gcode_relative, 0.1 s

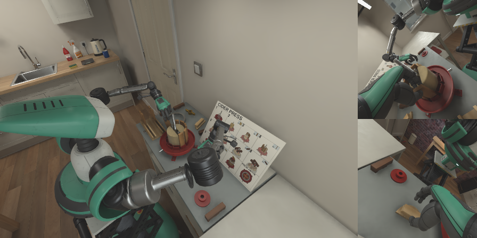R 465 -253 75, 0 -1 -100, -98 19 0, 44, tips 15 18 124, 24 76 125, 6 76 125, -10 40 66, -21 38 59. L 495 102 180, 2 -23 -97, 27 94 -22, 6, tips 15 -36 124, 24 -57 125, 6 -56 125, -10 -43 56, -22 -42 50. Base. Camera 59 -579 831, 48 60 -64, 72 -69 -11

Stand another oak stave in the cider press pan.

T2 G91 G1 X0.4 Y-2.4 Z-0.2 A1.2 B0.1 C0.0 S0.0
